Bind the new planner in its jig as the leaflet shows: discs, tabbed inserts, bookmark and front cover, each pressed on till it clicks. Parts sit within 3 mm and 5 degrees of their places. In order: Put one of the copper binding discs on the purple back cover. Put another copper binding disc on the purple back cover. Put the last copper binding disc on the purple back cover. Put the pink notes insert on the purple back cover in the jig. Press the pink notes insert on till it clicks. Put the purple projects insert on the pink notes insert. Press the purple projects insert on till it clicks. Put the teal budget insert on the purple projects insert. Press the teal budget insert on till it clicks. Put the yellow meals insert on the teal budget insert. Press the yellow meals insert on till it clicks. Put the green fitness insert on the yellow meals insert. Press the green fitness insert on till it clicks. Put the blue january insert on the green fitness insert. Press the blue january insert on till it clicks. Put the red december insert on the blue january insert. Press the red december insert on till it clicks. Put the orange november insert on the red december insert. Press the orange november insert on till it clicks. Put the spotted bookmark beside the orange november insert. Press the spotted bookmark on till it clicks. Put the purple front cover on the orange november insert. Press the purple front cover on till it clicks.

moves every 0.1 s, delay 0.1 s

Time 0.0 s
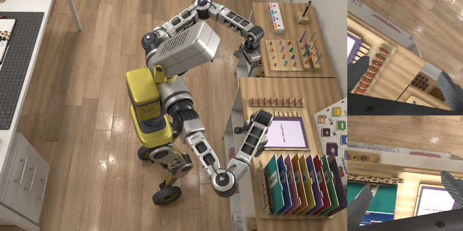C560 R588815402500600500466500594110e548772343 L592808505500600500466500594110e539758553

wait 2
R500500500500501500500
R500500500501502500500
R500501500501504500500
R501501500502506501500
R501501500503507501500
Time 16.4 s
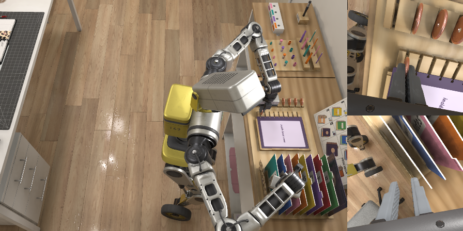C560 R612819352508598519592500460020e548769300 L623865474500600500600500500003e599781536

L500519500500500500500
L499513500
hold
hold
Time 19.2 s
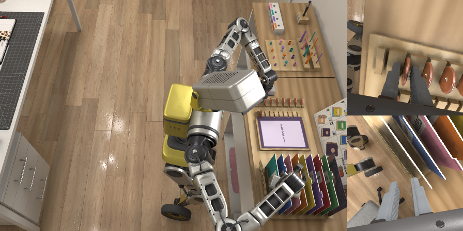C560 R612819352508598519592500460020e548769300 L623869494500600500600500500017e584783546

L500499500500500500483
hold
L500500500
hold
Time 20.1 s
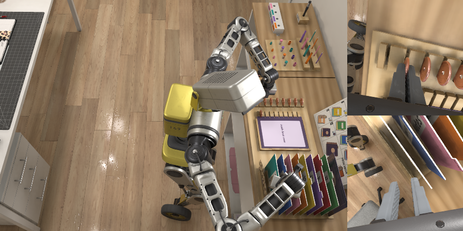C560 R612819352508598519592500460020e548769300 L623864493500600500600500500003e583782546

L516501458e542496473
L511511461e537501472
L505517476e524504480
L502521491
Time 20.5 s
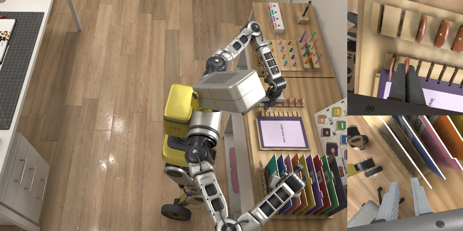C560 R612819352508598519592500460020e548769300 L629863476499600501600501500003e599781536

L500522499
L499519500
L499513500
hold
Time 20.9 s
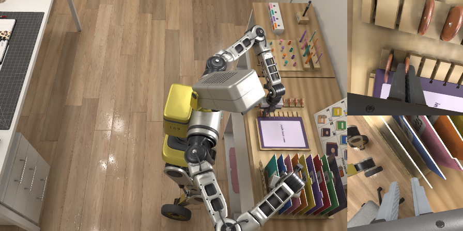C560 R611818352509598519592500461020e548769300 L630869474500600500600500500003e603783533

hold
hold
L499505501
L499499501500500500514
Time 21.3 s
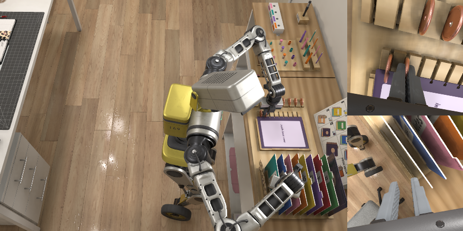C560 R611819352509598519592500460020e548769300 L630870474500600500600500500003e603783533

L499498500
hold
hold
L501497501
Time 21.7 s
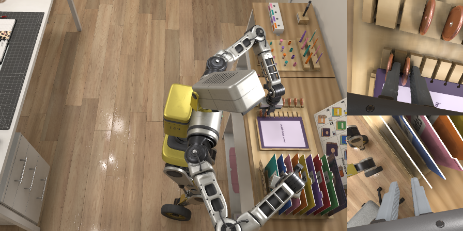C560 R612819352508598519592500460020e548769300 L629869474500600500600500500017e602783533

L500485503
L500473508
L502475522
L504484536
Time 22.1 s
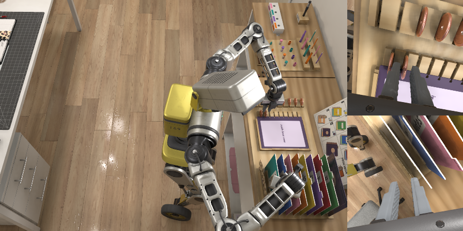C560 R612819352508598519592500460020e548769300 L630862477501600500600499500017e599781536

L504494542500500501500
L504500539
L503501524
hold
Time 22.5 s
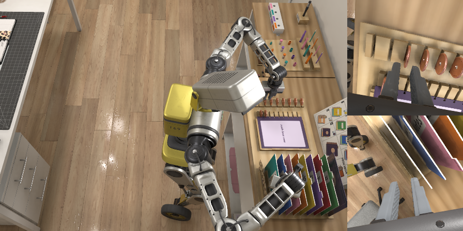C560 R612819352508598519592500460020e548769300 L631859493500600500600500500017e587781544

L500500501
hold
L500503500
L500515500
L500526500e509502496
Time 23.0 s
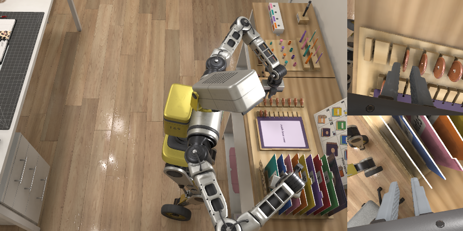C560 R612819352508598519592500460020e548769300 L631860494500600500600500500017e586781545

L500524500e509501495
L501515500
L500507500
hold
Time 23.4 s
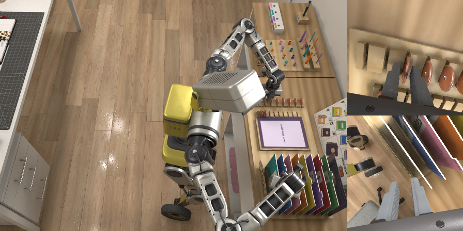C560 R612819352508598519592500460020e548769300 L631869494500600500600500500017e589782543

L500500500
L500500500500499500483
hold
L500500500500500500500
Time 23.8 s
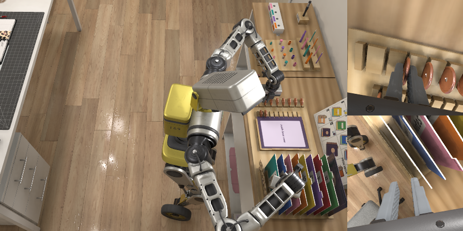C560 R612819352508598519592500460020e548769300 L632869494500600500600500500003e589782543

hold
L499498499
L500487498
L501475493
L506477478
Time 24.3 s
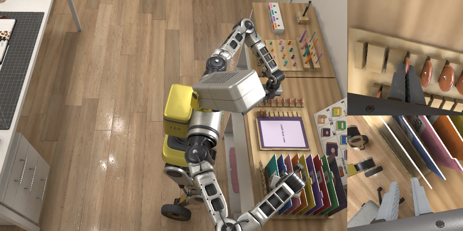C560 R612819352508598519592500460020e548769300 L632867494500600500600500500003e589782543

L510488464
L511501458
L507511461
L503518476
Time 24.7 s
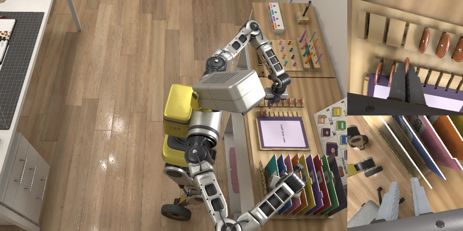C560 R612819352508598519592500460020e548769300 L635861480500600500600500500003e598780537

L501521491e511505489
L500521498
L500519500
L499513501
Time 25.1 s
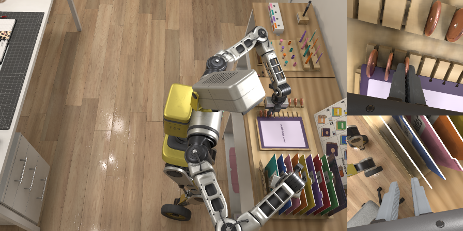C560 R612818352508598519592500460020e548769300 L636869474500600500600500500003e605782530

hold
L499513501
hold
L499511501
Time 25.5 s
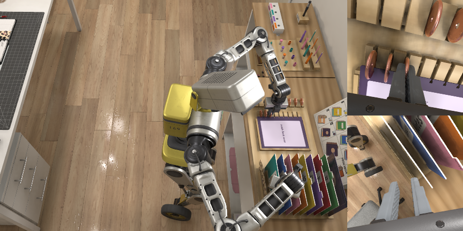C560 R611819352509598519592500460020e548769300 L636870474501600500600499500003e605783531

L499506500
L499500500500500501514
L499499500
hold
hold
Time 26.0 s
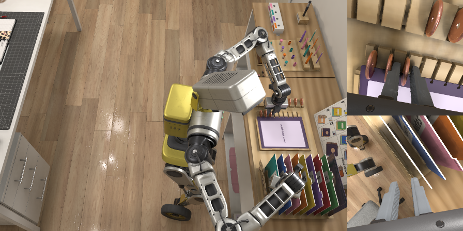C560 R612819352508598519592500460020e548769300 L636870474499600500600501500017e605783531

L501497501
L501485503
L501473508
L504475522
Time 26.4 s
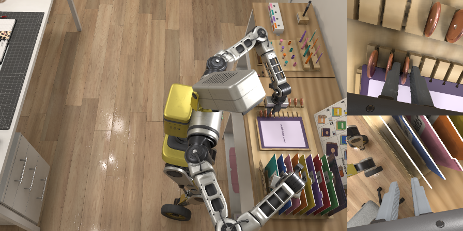C560 R612819352508598519592500460020e548769300 L636867474500600500600500500017e604782532

L507484535
L509493542
L509499540
L506501525
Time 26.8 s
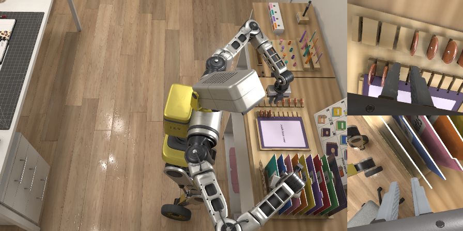C560 R612819352508598519592500460020e548769300 L638859488500600500600500500017e594780540

hold
hold
hold
hold
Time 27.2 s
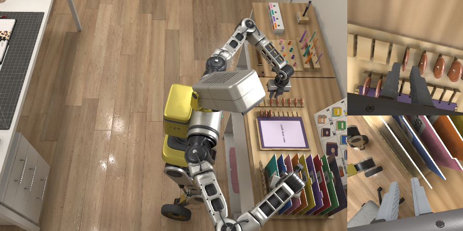C560 R612819352508598519592500460020e548769300 L640859494500600500600500500017e591780542

hold
L500515500e505501498
L500528500e509503494
L500525500
L500515500
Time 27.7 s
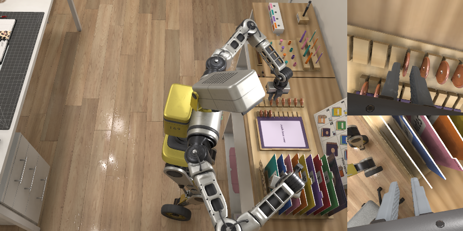C560 R612819352508598519592500460020e548769300 L640865494499600500600501500017e593781540

L500507500
hold
hold
L500500500500500499483
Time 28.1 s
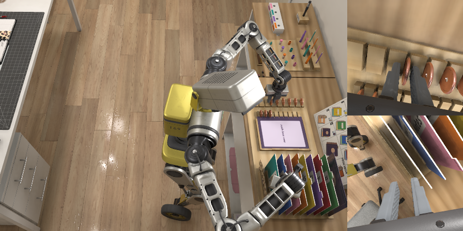C560 R612819352508598519592500460020e548769300 L640869494500600500600500500017e594782539

hold
hold
hold
L499498499
L500486498
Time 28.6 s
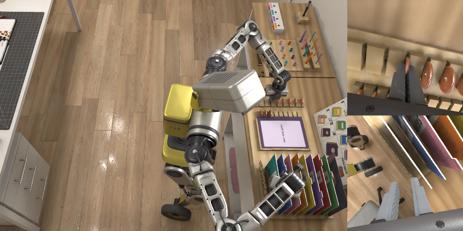C560 R612819352508598519592500460020e548769300 L640869494501600500600499500003e594782540

L500475493
L502477478
L505488464
L506501458
